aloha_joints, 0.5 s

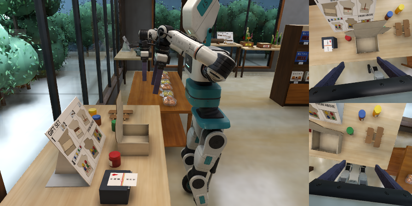R joints 117 19 -94 93 -65 93 -106, 418 -39 325, 1 0 -100, 0 -100 0, 116. L joints 144 70 -110 116 112 -102 46, 374 330 372, 17 0 -98, 0 -100 0, 128. Torso joints 398. Base. Camera 446 1372 703, -6 -93 -37, -100 6 1
[2.507, 1.223, -1.928, 2.023, 1.958, -1.787, 0.801, 1.00, 2.037, 0.329, -1.637, 1.630, -1.133, 1.630, -1.844, 0.90, 0.398, 0.000, 0.000, 0.000]

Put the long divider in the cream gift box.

[2.507, 1.223, -1.928, 2.024, 1.958, -1.787, 0.802, 1.00, 1.869, 0.471, -1.770, 1.570, -1.330, 1.504, -2.074, 0.58, 0.399, 0.000, 0.000, 0.000]
